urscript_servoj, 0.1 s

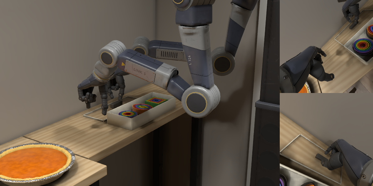R joints -21 22 -7 72 -16 -62 32, 549 -26 54, 0 0 -100, 100 0 0, 13, tips 15 27 125, 15 66 126, 6 44 74, -10 40 66, -22 39 60. L joints -21 -3 31 109 15 -72 -22, 433 224 102, 0 0 -100, -98 20 0, 48, tips 15 -4 124, 15 -90 125, 6 -44 74, -10 -40 66, -21 -39 60. Torso joints 745. Base. Camera -519 1290 611, 56 -77 -31, -81 -58 -1
servoj([-0.3663, 0.3872, -0.1156, 1.2622, -0.2772, -1.0785, 0.5504]) # right
rq_move(220) # right
set_thumb([0.015, 0.027, 0.125]) # right
set_index([0.015, 0.066, 0.126]) # right
set_middle([0.006, 0.044, 0.074]) # right
set_ring([-0.010, 0.040, 0.066]) # right
set_little([-0.022, 0.039, 0.060]) # right
servoj([-0.3650, -0.0588, 0.5458, 1.9070, 0.2627, -1.2496, -0.3790]) # left
rq_move(128) # left
set_thumb([0.015, -0.004, 0.124]) # left
set_index([0.015, -0.090, 0.125]) # left
set_middle([0.006, -0.044, 0.074]) # left
set_ring([-0.010, -0.040, 0.066]) # left
set_little([-0.021, -0.039, 0.060]) # left
set_torso([0.745])
set_base([0.000, 0.000, 0.0000])

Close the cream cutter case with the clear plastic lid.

servoj([-0.3637, 0.3843, -0.1147, 1.2670, -0.2755, -1.0791, 0.5465]) # right
set_thumb([0.015, 0.026, 0.125]) # right
set_ring([-0.010, 0.040, 0.067]) # right
set_little([-0.021, 0.039, 0.060]) # right
servoj([-0.3663, -0.0595, 0.5442, 1.9082, 0.2610, -1.2494, -0.3757]) # left
set_middle([0.007, -0.044, 0.074]) # left
set_ring([-0.010, -0.040, 0.065]) # left
set_little([-0.021, -0.039, 0.059]) # left
set_base([0.000, 0.000, -0.0002])
